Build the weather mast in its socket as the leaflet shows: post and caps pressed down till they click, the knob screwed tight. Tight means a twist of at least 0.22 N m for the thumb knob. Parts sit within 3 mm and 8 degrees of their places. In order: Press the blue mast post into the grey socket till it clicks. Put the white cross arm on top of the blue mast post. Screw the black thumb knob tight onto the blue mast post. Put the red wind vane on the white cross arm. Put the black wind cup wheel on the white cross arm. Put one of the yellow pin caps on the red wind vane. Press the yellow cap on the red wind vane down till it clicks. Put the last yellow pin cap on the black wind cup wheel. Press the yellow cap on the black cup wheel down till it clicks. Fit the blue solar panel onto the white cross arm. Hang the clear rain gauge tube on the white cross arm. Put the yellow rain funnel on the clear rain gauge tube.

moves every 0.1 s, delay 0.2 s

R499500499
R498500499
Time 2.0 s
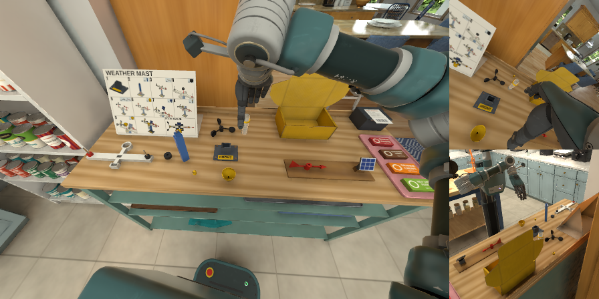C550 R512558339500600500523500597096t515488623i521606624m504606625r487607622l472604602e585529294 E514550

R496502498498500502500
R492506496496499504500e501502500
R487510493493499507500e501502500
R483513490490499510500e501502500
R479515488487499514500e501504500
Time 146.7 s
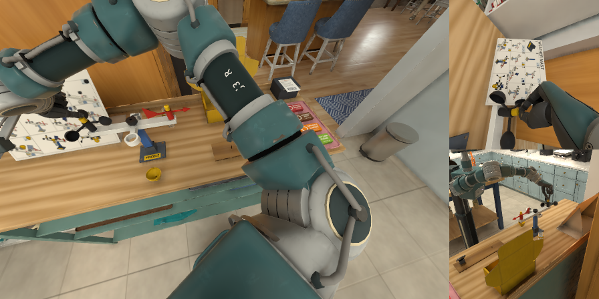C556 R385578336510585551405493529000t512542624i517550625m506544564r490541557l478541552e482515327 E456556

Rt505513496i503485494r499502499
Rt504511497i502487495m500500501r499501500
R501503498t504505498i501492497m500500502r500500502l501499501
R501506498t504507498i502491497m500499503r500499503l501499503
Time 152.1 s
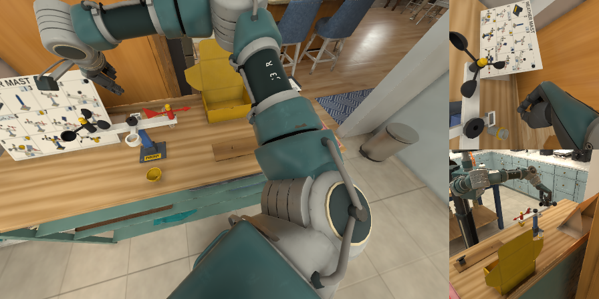C556 R416575364521594527414505552000t510545622i521548625m506544573r490541565l479539559e511520342 E456556

R562518530489511499500t502498501i499502501l500501499
R566520527489512499500m501500500r499500500l500501500
R570520524490513499500t502498500i500501500m500500502r500500501
R572520520490512499500t502498501i500502501r500500502l500500501e555524497
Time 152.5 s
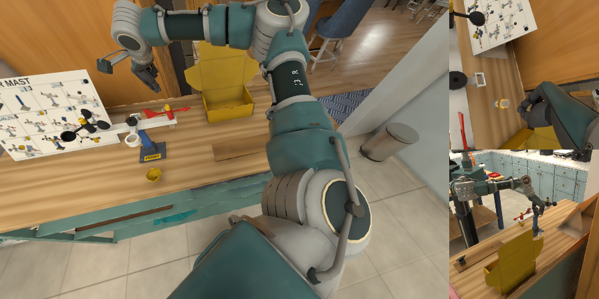C556 R442583378525596508425514564000t510545623i520549625m506544570r490541562l479540557e532530347 E456556

R574521515490512500500m500500502r500500502l500499502e554525493
R575521510490512500500t502499500i500503501e554525488
R575520505490512500500t502498500i500503501m500500501
R574518500491512500500t502499500m500500501
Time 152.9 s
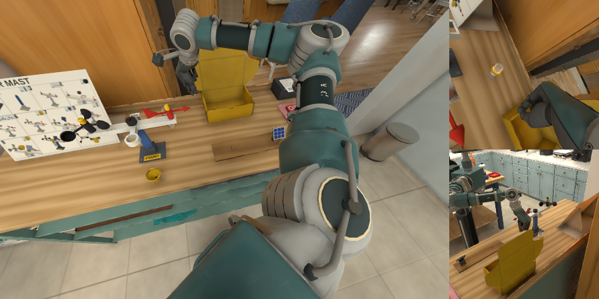C556 R474592385525596489438525574000t509544623i520549625m506544573r490541565l478539558e556540344 E456556

R572516495491512499500t502502500i500499500m499500500
R570515491492511499500t502508498i501492497m500500498r500500498l501501498
R566514488492511500500t503514495i502487494m500500497r500500497
R562512485493510500500t502508497i500492497m500500497l501501497
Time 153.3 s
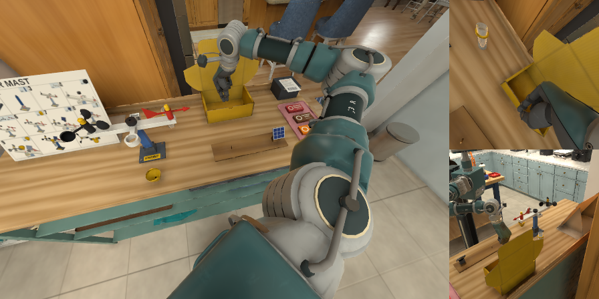C556 R506599385522594472451535580000t510544623i521549625m506544573r490541564l479539558e577547333 E456556

R558510483494509499500t502498501i497503501m500500497r500500497
R553508482495509499500m500500497r500500497l500500498
R547506481495508500500t501493503i497505502r500501498l500500499
R541504481495507500500i499505502m500500502r500500501l500500501
